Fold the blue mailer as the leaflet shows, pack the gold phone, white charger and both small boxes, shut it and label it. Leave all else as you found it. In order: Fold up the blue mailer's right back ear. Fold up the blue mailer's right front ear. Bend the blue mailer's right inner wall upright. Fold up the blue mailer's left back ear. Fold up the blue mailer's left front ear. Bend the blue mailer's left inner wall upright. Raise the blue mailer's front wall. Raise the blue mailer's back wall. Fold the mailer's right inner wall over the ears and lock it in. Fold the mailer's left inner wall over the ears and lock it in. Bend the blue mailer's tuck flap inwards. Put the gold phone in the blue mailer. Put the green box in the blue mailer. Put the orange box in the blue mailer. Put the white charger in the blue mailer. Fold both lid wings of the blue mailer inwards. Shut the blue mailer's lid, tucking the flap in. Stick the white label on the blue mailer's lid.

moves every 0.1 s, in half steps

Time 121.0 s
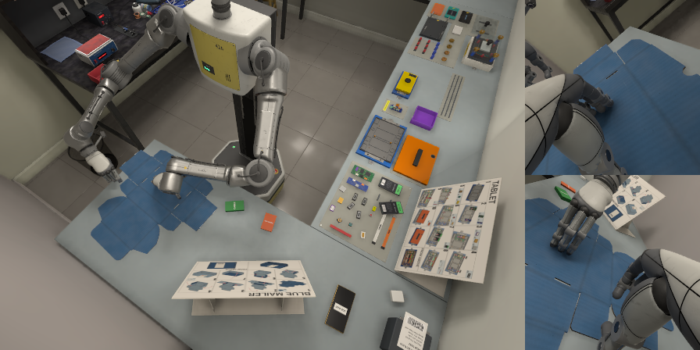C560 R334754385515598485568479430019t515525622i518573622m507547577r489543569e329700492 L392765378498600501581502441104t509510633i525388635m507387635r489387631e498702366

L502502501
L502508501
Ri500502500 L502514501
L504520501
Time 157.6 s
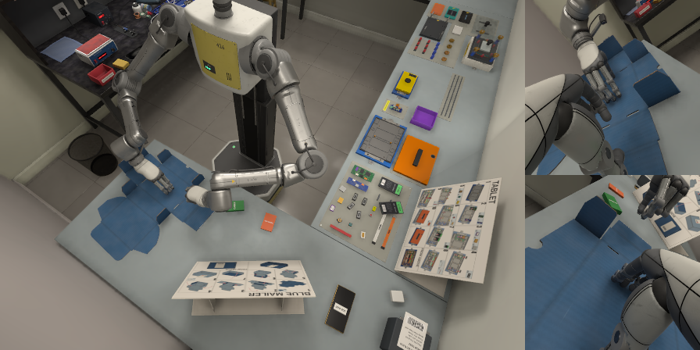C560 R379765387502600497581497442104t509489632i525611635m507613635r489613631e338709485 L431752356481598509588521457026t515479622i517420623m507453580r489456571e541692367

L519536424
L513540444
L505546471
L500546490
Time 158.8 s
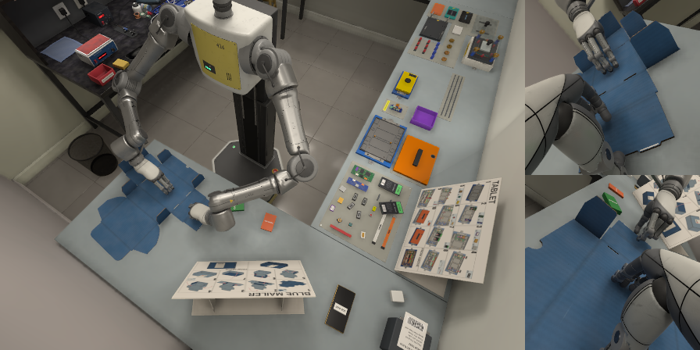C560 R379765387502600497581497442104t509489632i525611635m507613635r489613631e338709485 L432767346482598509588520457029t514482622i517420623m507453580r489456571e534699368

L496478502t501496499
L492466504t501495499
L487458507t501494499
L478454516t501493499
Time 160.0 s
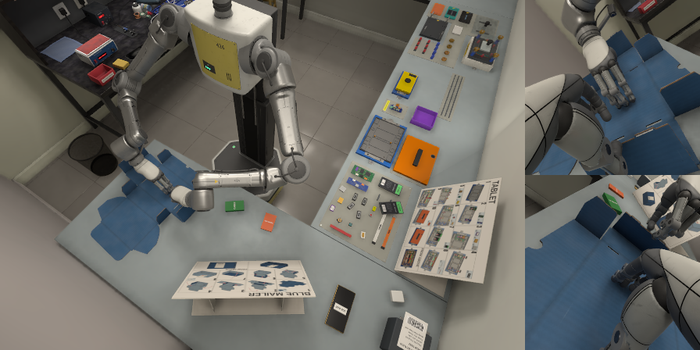C560 R379765387502600497581497442104t509489632i525611635m506613635r489613631e338709485 L415751358482598509588520457017t517470620i517420623m507453580r489456571e527697365

L508518496506504512500t499505502
L537518476509508515500t499507502
Rm497501501 L547518469511510519500t499507502
L548516464512512520500t499505501
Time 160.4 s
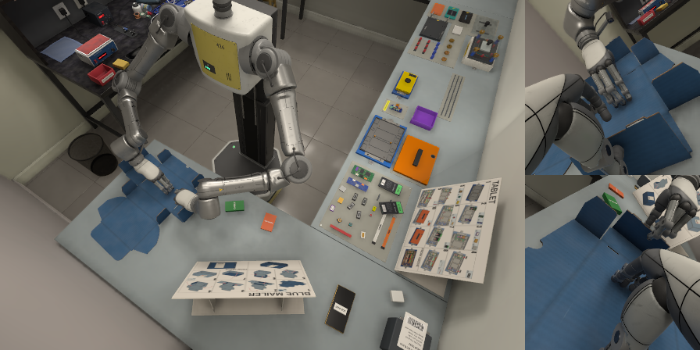C560 R379765387502600497581497442104t509489632i525611635m506613635r489613631e338709485 L419755356473595515584530454023t515476623i517420623m507453580r489456571e530699367

L550518465512512520500t499504500
L545514469512512520500
L538512474510510516500t500500499
L525508481507506511500e496504502
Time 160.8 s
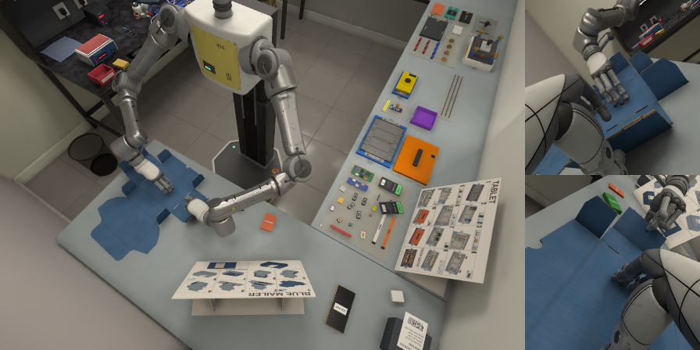C560 R379765387501600497581497442104t509489632i525611635m507613635r489613631e338709485 L427757351462589525574545451027t515480623i517420623m507453580r489456571e532703371

hold
hold
hold
hold
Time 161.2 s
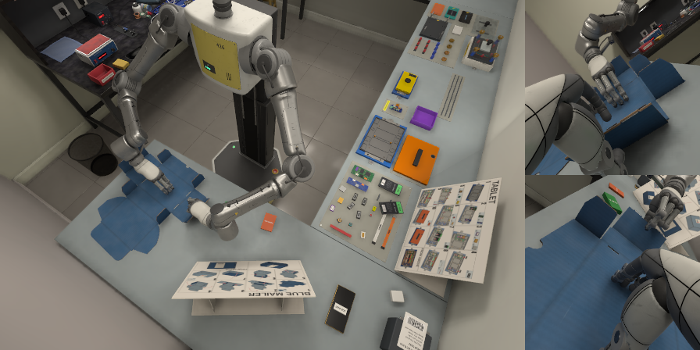C560 R379765387501600497581497442104t509489632i525611635m506613635r489613631e338709485 L429758350461588526573547451026t515479622i517420623m507453580r489456571e532703371

Rm497500502
L500502497
L499506494
hold
hold
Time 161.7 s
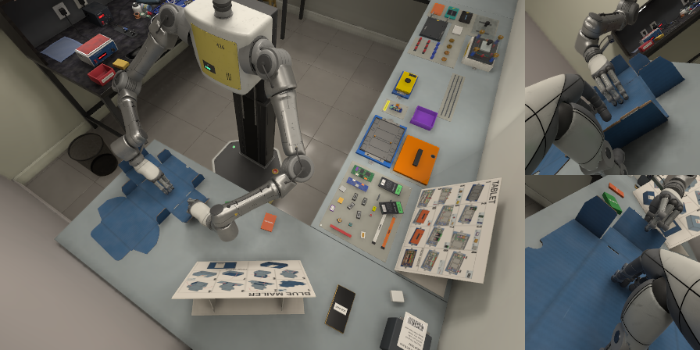C560 R379765387501600497581497442104t509489632i525611635m506613635r489613631e338709485 L429758349461588526573547451026t515479622i517420623m507453580r489456571e531703370

hold
Lt500497500i500503500
Rm497500503 Lt501495500i501505500
hold
Lt501495500i501504500
Lt501495500i500504501
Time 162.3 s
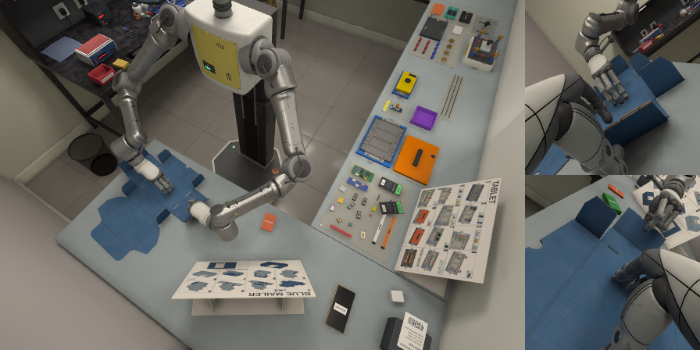C560 R379765387502600496581496442104t509489632i525611635m506613636r489613631e338709485 L429758349461588526573547451018t516474622i518425623m507453580r489456571e531703370

Lt501495500i500504501
Lt501495500i500505500
Rm497500501 Lt501495500i501506500
Lt501495500i501506500
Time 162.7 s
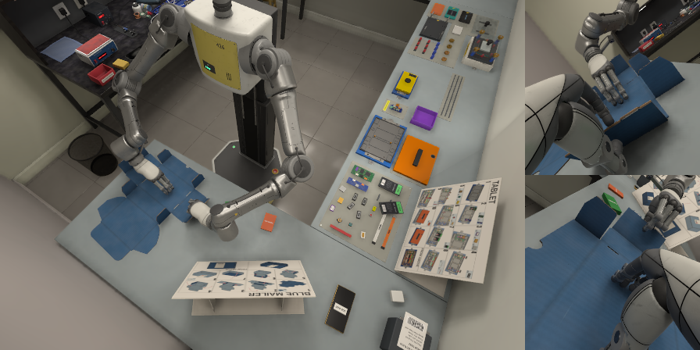C560 R379765387502600496581496442104t509489632i525611635m506613636r489613631e338709485 L429759349461588526573547451009t517467622i518431624m507453580r489456571e531703370

Lt501495500i501506500
Lt501495500i501506500
Lt501495500i501506500
Lt501495500i500506500
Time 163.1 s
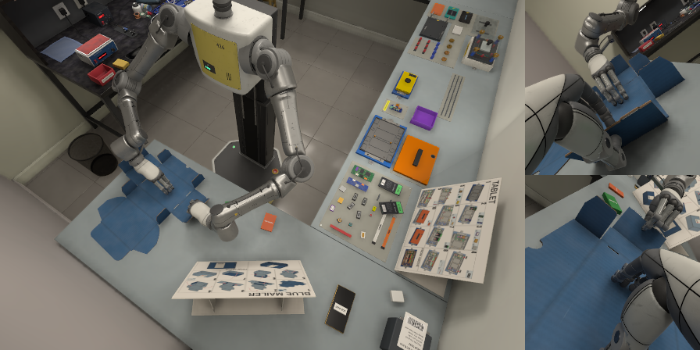C560 R379765387502600497581497442104t509489632i525611635m506613635r489613631e338709485 L429759349461588526573547451000t518461622i519438624m507453580r489456571e531703370

Rm497500502 Lt501495500i500506499
Lt501495500i500505499
Lt500498499
Lt501493497i502508496m500500498r500500498
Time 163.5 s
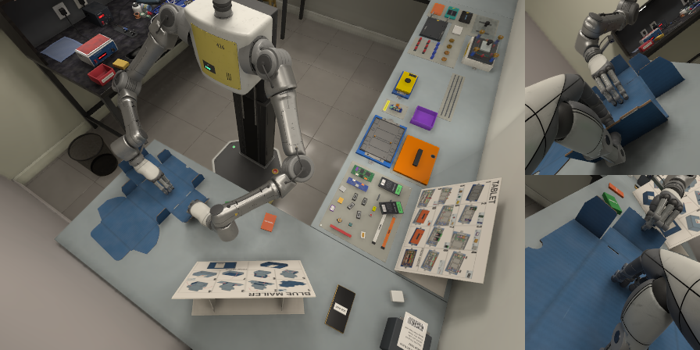C560 R379765387502600497581497442104t509489632i525611635m506613635r489613631e338709485 L429758349461588526573547451000t518458623i519442625m507453580r489456571e531703370

Lt501488494i503513492m500500496r500500497
Lt501486494i503514491r500500497
Lt501486494i501514492m500500497r500500497
L499498502498500496500t501486494m500500497r500500497
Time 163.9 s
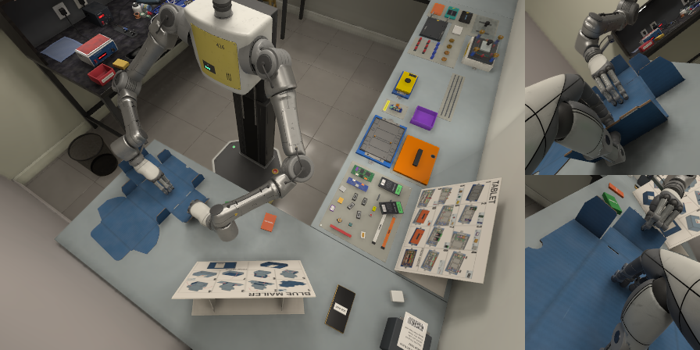C560 R379765387502600497581497442104t509489632i525611635m506613635r489613631e338709485 L429759349461588526573547451000t518457622i520443624m507453575r489456567e531703370

L493490502491500488500t501486494m500500497r500500497
L489484504488500483500t502486494m500500497r500500497
L488480506486500479500t502486494m500500497r500499497
L487476507484500478500t502486494m500500497r500499497
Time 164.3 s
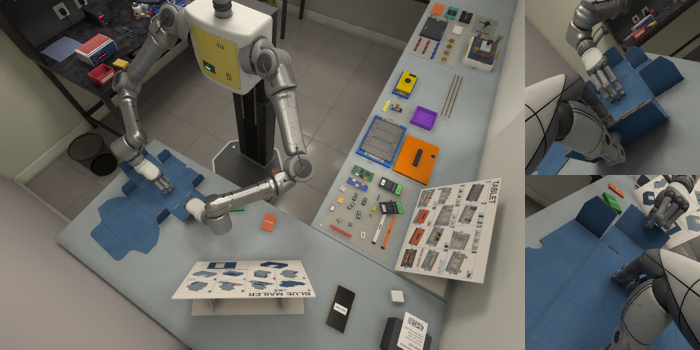C560 R379765387502600497581497442104t509489632i525611635m506613635r489613631e338709485 L427756350472594519578533447000t518457622i520443624m507453571r489455563e532699368

L483468509483500474500t502486494m500500497r500499497
L476458514481500472500t502486494m500499497r500499498
L470454519481500472500t502486494
L466454521481500472500t502486494r500499499
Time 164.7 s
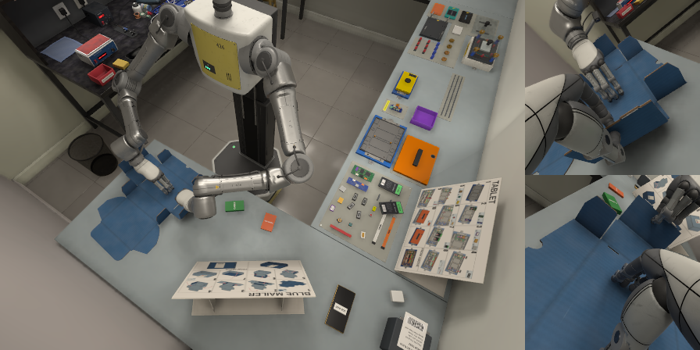C560 R379765387502600497581497442104t509489632i525611635m506613635r489613631e338709485 L424749353489599507582514445000t518457622i520443624m507452568r489454561e529690362

L462458526483500474500t502486494
L458460528484500475500t502486494
L457466530486500479500t502486494e439470478
L462474526488500483500t502486494
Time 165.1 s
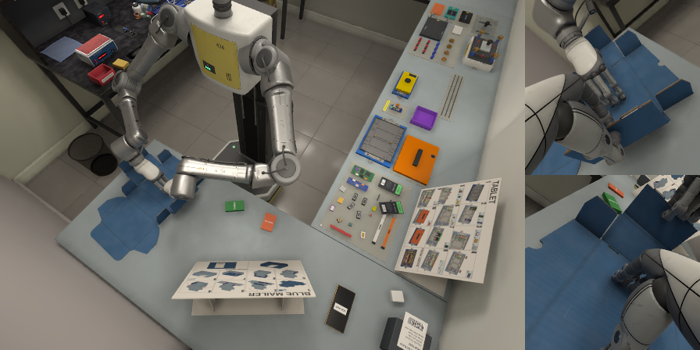C560 R379765387502600497581497442104t509489632i525611635m506613635r489613631e338709485 L416741358506600496583492444000t519457622i520443624m507452568r489454560e518684357

L479486514t502486494
L493494502t501486494
Lt501486494
Lt501486494
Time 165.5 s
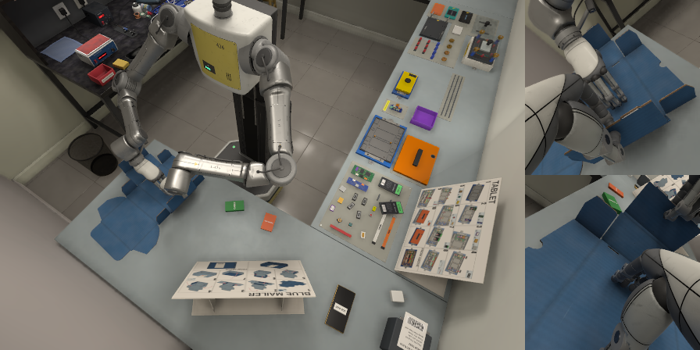C560 R379765387502600497581497442104t509489632i525611635m506613635r489613631e338709485 L414740360510599493582488445000t519456622i519443624m507452568r489454560e514682356

Lt501486494
Lt501487495i502510495
Lt499496503i500500504m500502508r500502503
Lt495519512i498477512m499499534r499506525
Lt492539513i500458512m498466561r498483560
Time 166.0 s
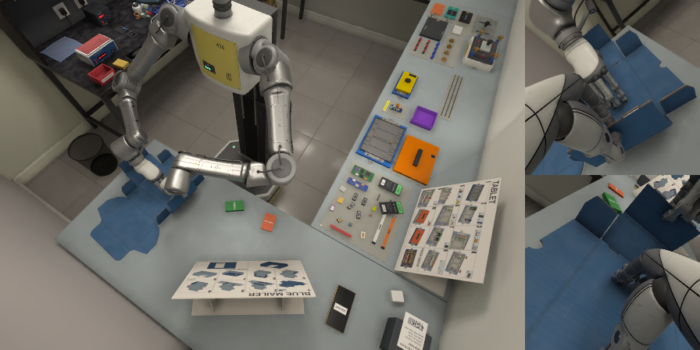C560 R379765387502600497581497442104t509489632i525611635m506613635r489613631e338709485 L414739360510599493582488445000t518459628i519436631m507455581r489458567e514682356

Lt492546507i504457506m497444555r497444565
Rm497500503 L500504500t495532499i506470498m501444529r500429541
Lt497518497i505485497r501449510
Lt499510497m502484500r502480499
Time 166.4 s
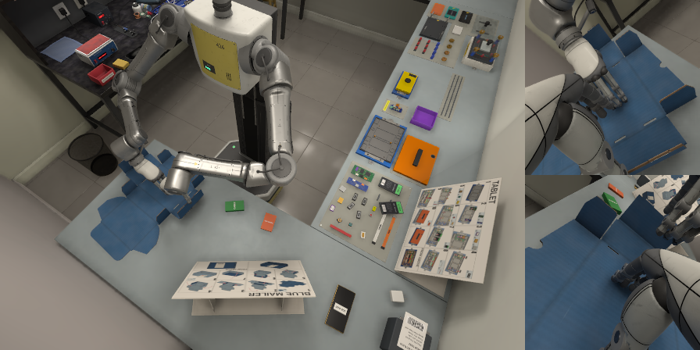C560 R379765387502600497581497442104t509489632i525611635m506613635r489613631e338709485 L414739360510599493582488445091t510503635i523392636m505399636r488399633e514682356

R500534503m497500502 Lm500491500r501494499
hold
L503494502t501496501i500502501m500505500r500503500
Rm497500501 L507480511t501492501i500504500m500505500r500505500
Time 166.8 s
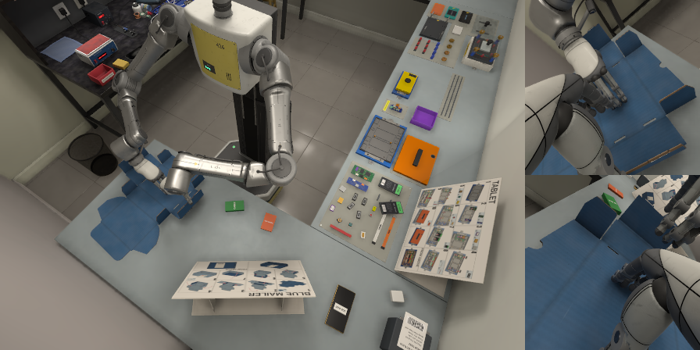C560 R379765387502600496581496442104t509489632i525611635m506613636r489613631e338709485 L414739360510599493582488445104t509509633i524389635m506389636r489388631e514682356

L512476520498500503500t501492501m500504500
L517486531494502508500t501495500i501504500m500505500r500505500
L520498539490502513500t501496500i501504500r500505500
L521504544488504516500t501495500i500505500m500505500r500505500
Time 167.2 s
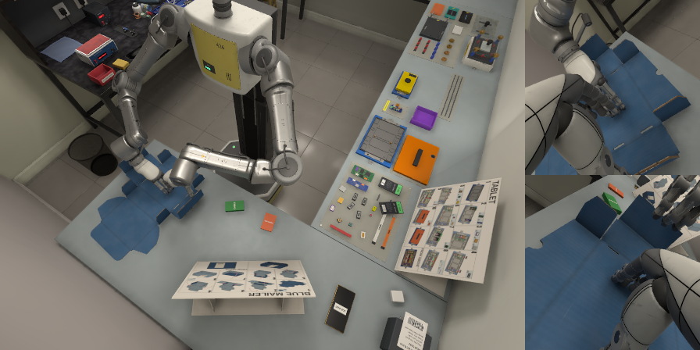C560 R379765387502600497581497442104t509489632i525611635m506613635r489613631e338709485 L416736365506599490582489444090t510501634i525394636m506395636r489394631e520682356

L520508546488504516500t501495500i500504500m500505500r500505500
Rm498500501 L520510546489504517500t501495500i500504500m500505500r500505500
L518510545489502517500t501495500i500504500m500505500r500505500
L518510545488502516500t501495500i500504500m500505500r500505500
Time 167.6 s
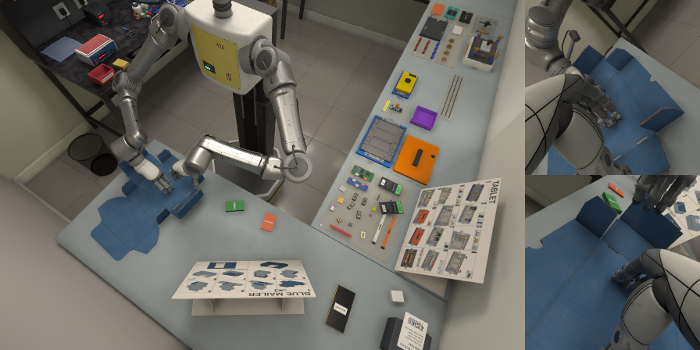C560 R379765387502600497581497442104t509489632i525611635m506613635r489613631e338709485 L420737374494598481582494443078t511495634i525400636m506402635r489401631e530687361

L517510546488504516500t501495500i500504500m500505500r500505500
Rm498499502 L517510544488504516500t501495500i500504500m500505500r500505500
L516512538490504513500t501496500i500504500m500505500r500505500
L512516530493502509500t501496500i500504500m500505500r500505500
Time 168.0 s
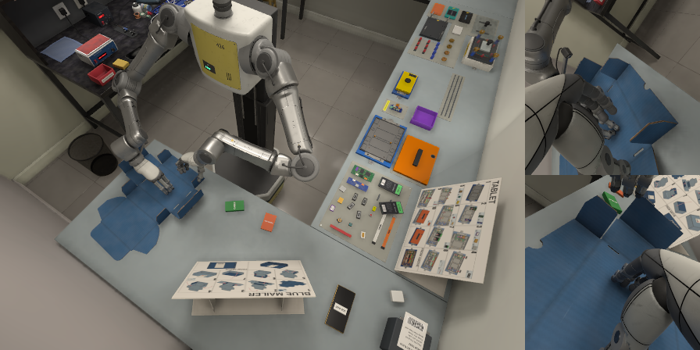C560 R379765387501600497581497441104t509489632i525611635m506613635r489613631e338709485 L424739384482594472581498442065t512488634i525406636m506409636r489408631e537695367

L508520522495502509500t501496500i500504500m500505500r500505500
Rm498499503 L505526514t501496500i500504500m500505500r500505500
L502528507t501496501i500505500m500505500r500505500
L499530502i500505500m500505500r500505500
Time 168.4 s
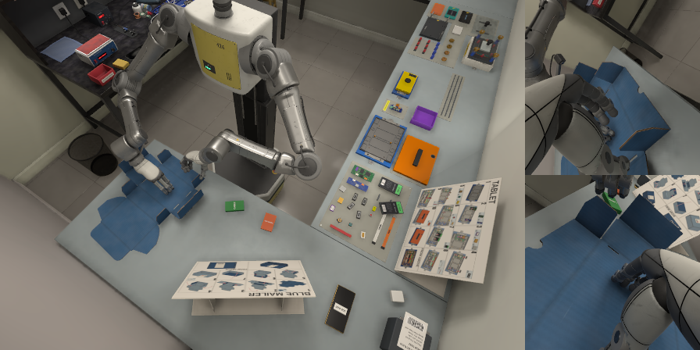C560 R379765387502600497581497441104t509489632i525611635m506613635r489613631e338709485 L425743387478593470581500441054t513484634i525411636m506415636r489414631e540700371

L499530502t501497500i500505500m500505500r500505500
L500530503t501496500i500505500m500505500r500505500
L502528501t501496500i500505500m500505500r500505500
L500528500t501496500i500505500m500505500r499505500
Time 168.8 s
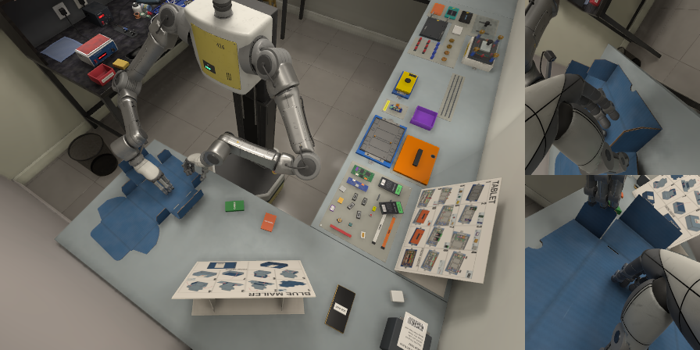C560 R379765387502600497581497441104t509489632i525611635m507613635r489613631e338709485 L425749388478593470581500441043t514479634i525418636m506421636r489421631e540703374

L499528502t501496500i500506500m500505500r499505500
L500530503t501495500i500506500m500505500r500505500
L502524501t501496500i500506500m500505500r500505500
L500514500t501495500i500506500m500506500r500505500
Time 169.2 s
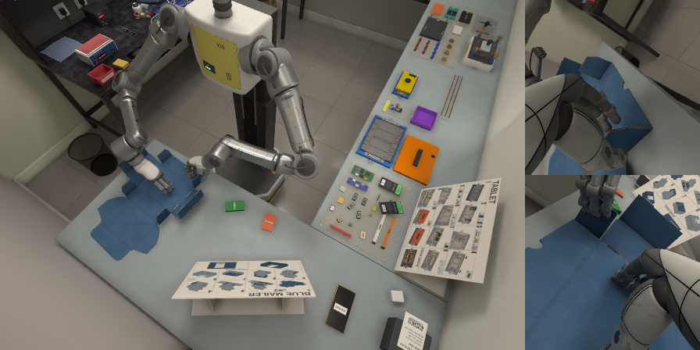C560 R379765387502600497581497441104t509489632i525611635m507613635r489613631e338709485 L425755388478593470581500441031t515474634i525425636m506428636r489427631e541705376

Lt501495500i500506500m500506500r500505500
Rm497499502 Lt501495500i500506500m500506500r500505500
Lt501495500i500506500m500506500r500505500
Lt501496500i500506500m500506500r500505500
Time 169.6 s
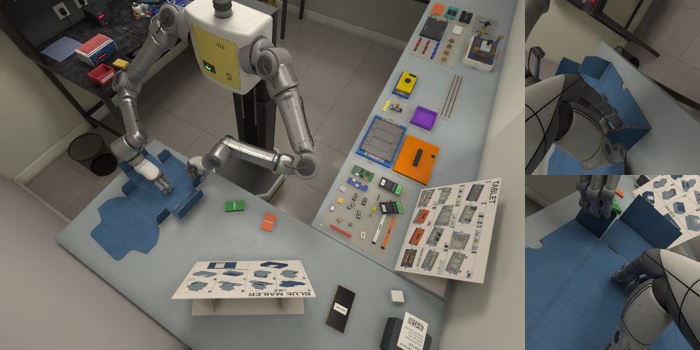C560 R379765387502600497581497441104t509489632i525611635m506613635r489613631e338709485 L425755388478593470581500441018t515468634i525433636m506435636r489434631e541706376

Lt501495500i500506500m500506500r500505500
Rm497499501 Lt501495500i500506500m500506500r500505500
Lt501495500i500506500m500506500r500505500
Lt501495500i500507499r500505500
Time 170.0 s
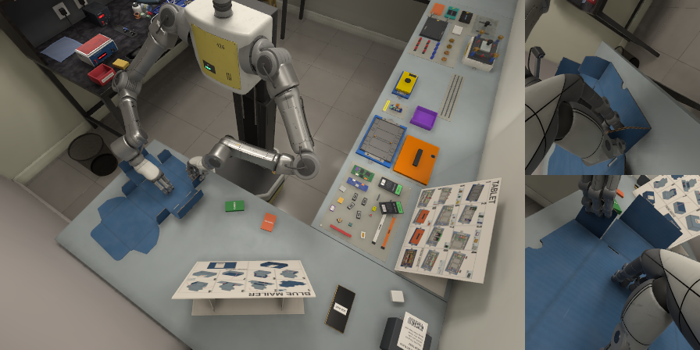C560 R379765387501600497581497442104t509489632i525611635m506613635r489613631e338709485 L425755388478593470581500441004t516462634i525440636m506443636r489440632e541706376

Lt501495500r500505500
Lt500496499m500502499r500505500
Rm498498502 Lt501484494i498508497m500506497r500506500
Lt503474489i497514494m500509495
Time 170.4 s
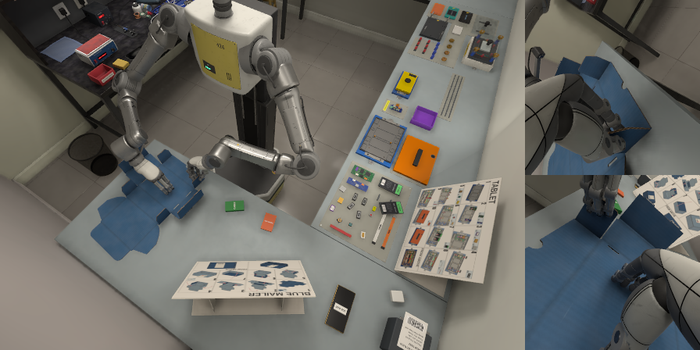C560 R379765387501600497581497442104t509489632i525611635m506613635r489613631e338709485 L425755388478593470581500441000t517460634i525444635m506445636r488445632e541706376

Lt503470486i496515492m500510494r500506497
Rm498498503 Lt503470486i496516493m499511495r501507497
Lt503470486
Lt503470486r500506497
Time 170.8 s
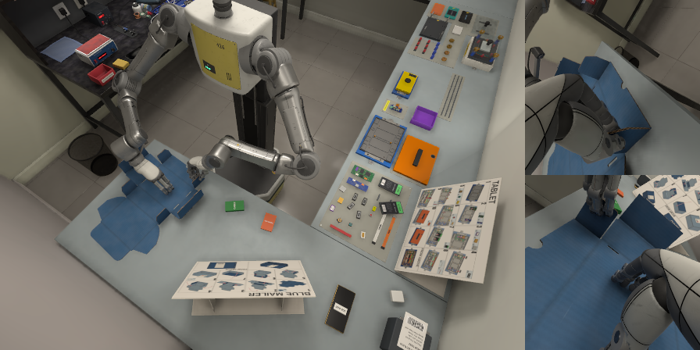C560 R379765387502600497581497441104t509489632i525611635m507613635r489613631e338709485 L425755388478593470581500441000t517460634i520446635m506446636r489447632e541706376

Lt503469486r500506497
Lt503469486m500509495
Lt503469486
L498498499t503469486
Lt502469486
Lt502469486
Lt502469486
Rm497498502 Lt502469486i502515493
Lt502469486
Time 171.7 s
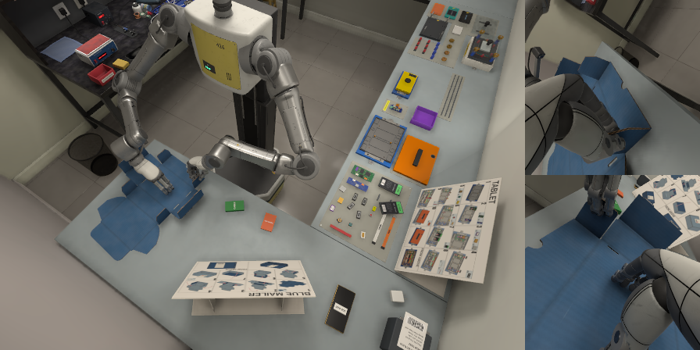C560 R379765387502600497581497441104t509489632i525611635m507613635r489613631e338709485 L425755388478593470581500441000t517460634i518447634m507447635r489447632e540705376

L498498496501500498500t501469486
L495494493505500497500t501469486
L493492489508498493500t501469486
L491490485512498491500t501469486m499509495
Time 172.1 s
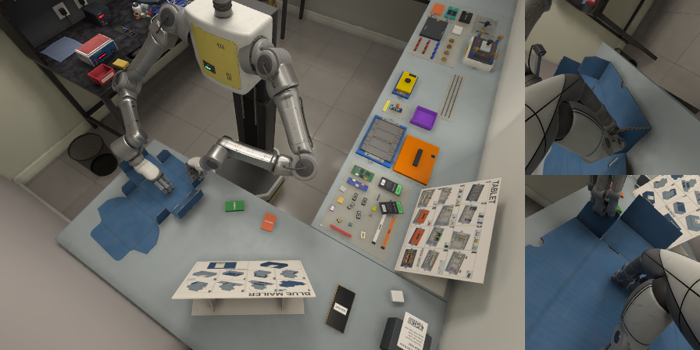C560 R379765387502600497581497441104t509489632i525611635m506613635r489613631e338709485 L424754387481595474581500441000t517460634i519447634m507447635r489447632e539703373

L489488481516498490500t501469486
L486488479517500488500t501469486
L484488478517500488500t501469486
L483488476517498488500t501469486
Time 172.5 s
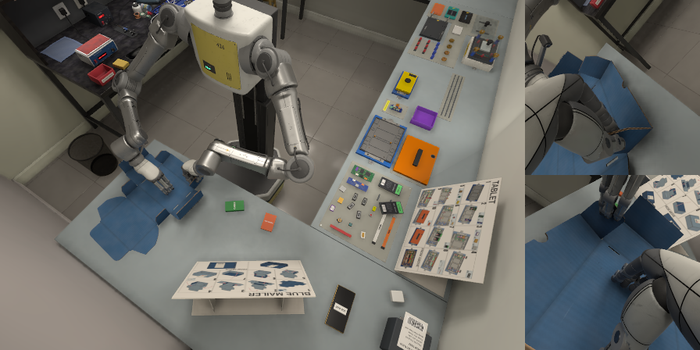C560 R380765386502600497581497441104t509489632i525611635m505613635r489613631e338709485 L423753385488598484580500441000t517460634i519447634m506446636r489447632e533697367

Rm499498502 L483488476517498488500t501469486
L483490476517500488500t501469486
Rm500498502 L481492475516500490500t501469486
Rm501497502 L480492474514498488500t501469486
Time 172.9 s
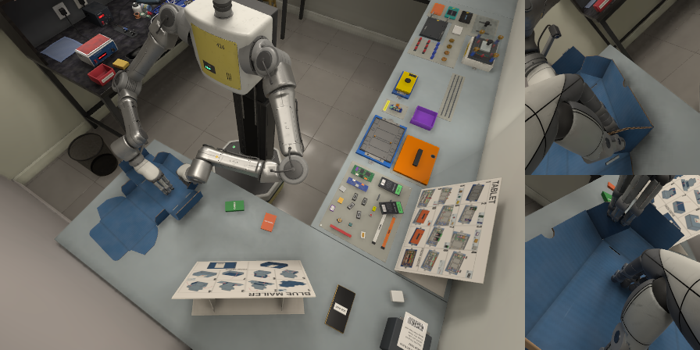C560 R379765386501600497581497441104t509489632i525611635m504613635r489613631e338709485 L420752381498600498580500441000t517460634i519447634m506446636r489447632e526692362

L480496474514498488500t501469486
Rm502497502 L480498474513498490500t501469486
L483500476509498495500t501469486
L482502478504498498500t501469486
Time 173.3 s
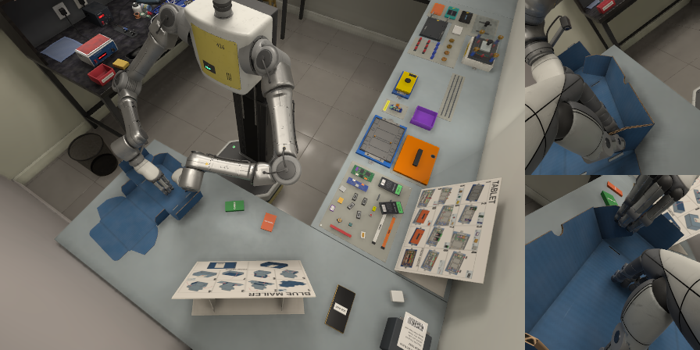C560 R379765386501600497580497441104t509490632i525611635m505614635r489613631e338709485 L417751378505600507581500441000t517460634i519447634m506446636r489447632e520689359

Rm502496502 L483504479501500498500t501469486
L482506478t501469486
Rm503496502 L483508476500500500500t501469486
L484510478500498500500t501469486
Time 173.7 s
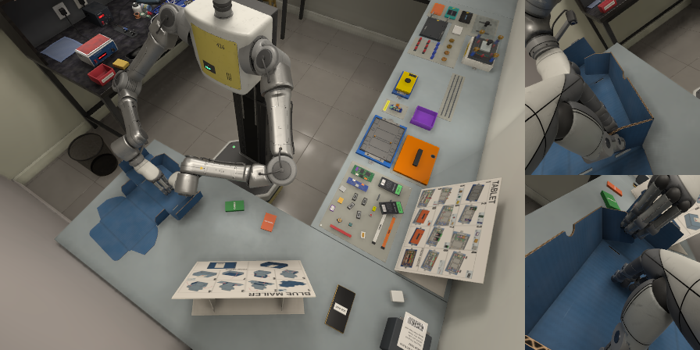C560 R379765386501600497580497440104t509490632i525611635m505614635r489613631e338709485 L415752374506599508580500441000t517460634i519447634m506446636r489447632e516689359

L485512480501498498500t501469486m499510494
L486514482t501469486
L486516482500500500500t501469486
Rm503495502 L488518483500500500500t501470486r500504498
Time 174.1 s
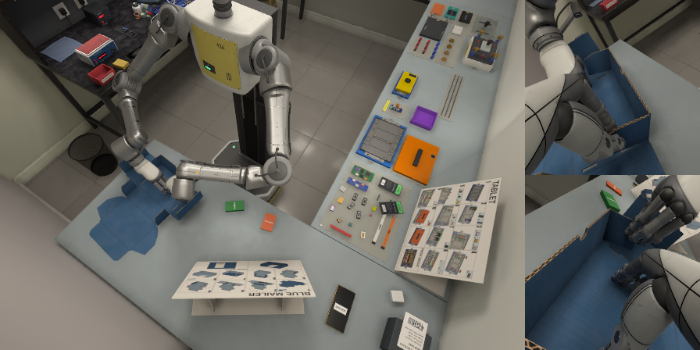C560 R379765386501600496580497440104t509490632i525611635m506614635r489613631e338709485 L413754371507599510581500441000t517460634i519447634m506446636r489450631e512690359

L488520483501500498500t501470486r500502499
L490522484t501470486
L493520487t501470486
L493518489500500500500t501470486m500511493
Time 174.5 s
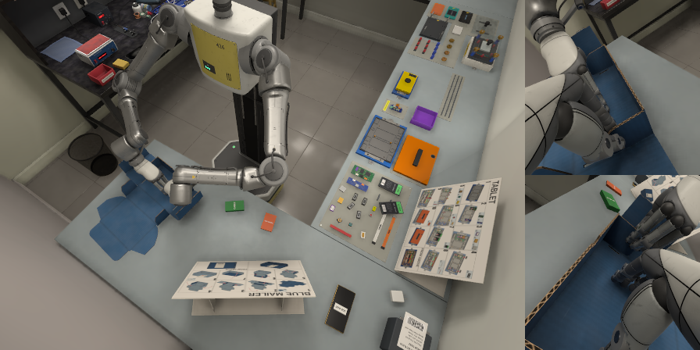C560 R379765386501600497580497440104t509490632i525611635m506614635r489613631e338709485 L410757368508599511581500441000t517459634i519446635m506446636r489451630e509691359

Rm503494502 L495514493t500471487r500501499
L498510496t500471487
Lt500470486m498510494
Lt500470487
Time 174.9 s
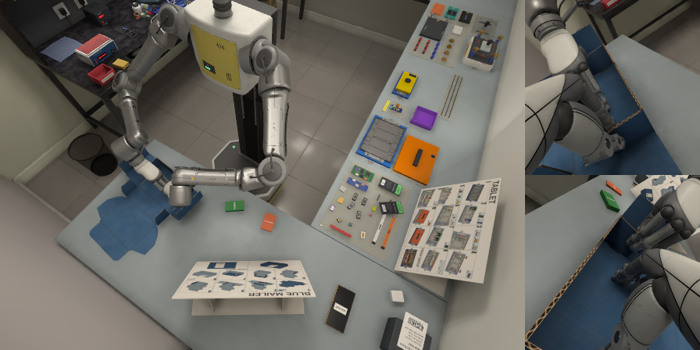C560 R379765386501600497580497440104t509490632i525611635m506614635r489613631e338709485 L410757368508599512581500441000t517459634i519446635m506446636r489452629e508691359

R501530508 Lt500471487
R501508508m503493503 L501508498t500471487
R501482508 L501510498t500471487
R504454508504504498500t501505501 L501510498t500471487
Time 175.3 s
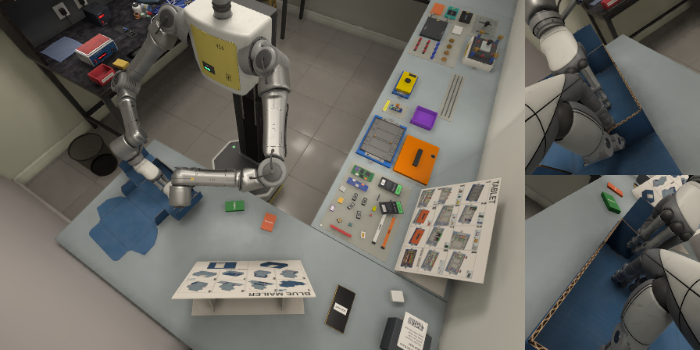C560 R379763387501600498580498440099t509494633i525611635m509608638r489613631e337708485 L410758368508599512581500441000t517459634i518446634m504446636r489452629e508691359

R505434507503516500500t500499501m500499500 Lt500471487
R507438511501528498500t499497501m498504498 Lt500471487
R507450511501534498500t499495500m498505498 Lt499471487
R509460512501538498500 Lt499471487
